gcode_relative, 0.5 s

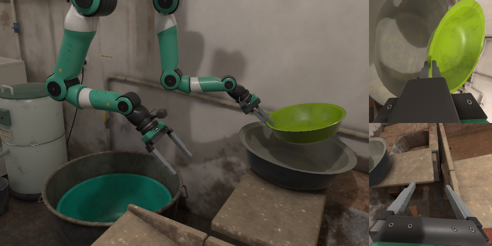R 270 -152 852, 71 13 -69, -7 -96 -26, 80. L 423 352 857, 73 25 -64, 60 22 77, 7. Base. Camera 678 -926 1322, -43 83 -36, 88 47 4

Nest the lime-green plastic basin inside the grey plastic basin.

T2 G91 G1 X-2.8 Y-1.5 Z-56.5 A-2.2 B8.1 C0.0 S0.0
